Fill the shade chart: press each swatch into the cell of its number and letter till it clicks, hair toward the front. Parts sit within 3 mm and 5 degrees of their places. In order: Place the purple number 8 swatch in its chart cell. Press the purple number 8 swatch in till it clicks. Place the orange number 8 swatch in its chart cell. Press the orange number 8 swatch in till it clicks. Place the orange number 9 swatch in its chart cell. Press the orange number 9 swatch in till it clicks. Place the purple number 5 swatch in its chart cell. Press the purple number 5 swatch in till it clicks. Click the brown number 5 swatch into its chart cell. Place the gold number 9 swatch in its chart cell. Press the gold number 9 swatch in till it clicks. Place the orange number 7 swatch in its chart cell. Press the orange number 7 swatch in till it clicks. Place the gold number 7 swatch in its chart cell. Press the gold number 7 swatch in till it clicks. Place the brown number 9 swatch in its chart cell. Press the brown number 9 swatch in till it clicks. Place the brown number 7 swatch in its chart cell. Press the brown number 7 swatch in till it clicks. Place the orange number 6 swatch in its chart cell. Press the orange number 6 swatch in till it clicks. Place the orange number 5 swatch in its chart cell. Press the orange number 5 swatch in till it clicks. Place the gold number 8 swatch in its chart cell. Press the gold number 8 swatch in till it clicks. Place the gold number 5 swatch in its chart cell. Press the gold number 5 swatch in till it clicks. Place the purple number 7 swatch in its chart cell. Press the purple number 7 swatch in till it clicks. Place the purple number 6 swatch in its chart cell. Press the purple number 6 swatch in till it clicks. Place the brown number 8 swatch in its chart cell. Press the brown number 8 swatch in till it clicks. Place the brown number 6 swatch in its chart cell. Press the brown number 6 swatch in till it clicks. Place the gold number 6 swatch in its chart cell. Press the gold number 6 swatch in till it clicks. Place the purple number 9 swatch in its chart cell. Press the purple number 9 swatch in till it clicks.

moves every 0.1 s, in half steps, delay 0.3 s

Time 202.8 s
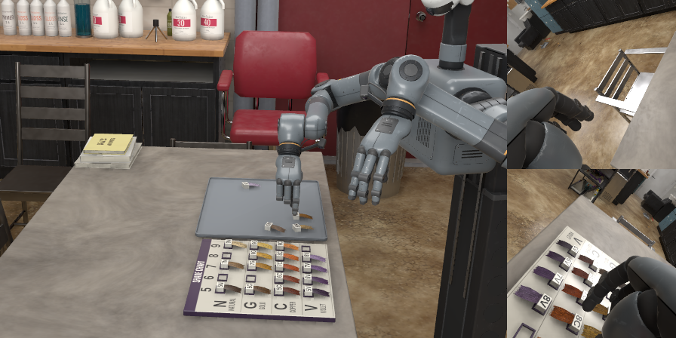C522 R530696678499600496489496401023t517519623i526573625m506544575r487540567e567643786 L558630550499600499555501584096t517513622i529394623m506393625r482393621e651625553

R517532580501488498500
R515530567502488501500
R512528551502490501500
R507522534500492500500
R504516520
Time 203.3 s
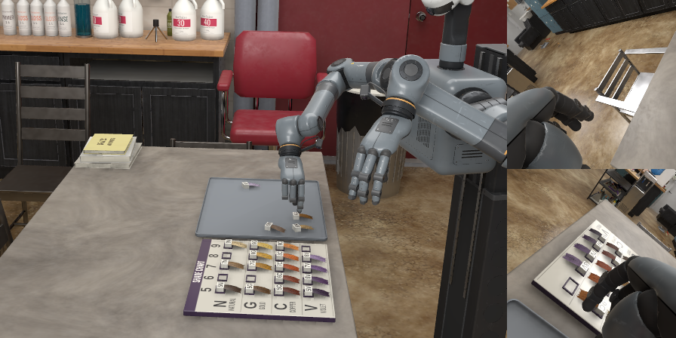C522 R535705701500600496502496400023t517519623i526573625m506544575r487540567e578629797 L558630551499600499555501584096t517513622i529394623m506393625r482393621e651625553

R501512509
R501506503503498499500
hold
R500500500500500500500
hold
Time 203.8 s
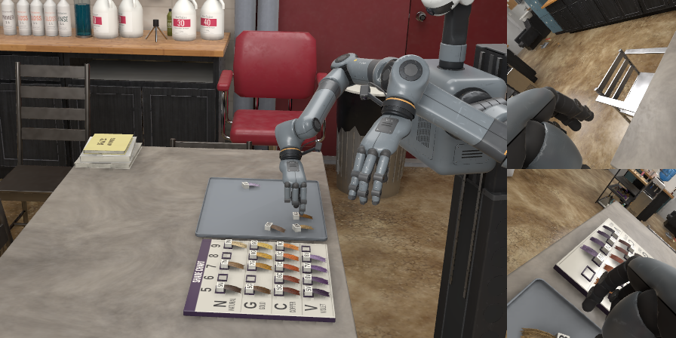C522 R536709706500600496506496400023t517519623i526573625m506544575r487540567e580628798 L558630550499600499555501584096t517513622i529394623m506393625r482393621e651625553

hold
R497520497500498500500
R496542494500496500500
R498550495500496500500
R499544497
R500534500
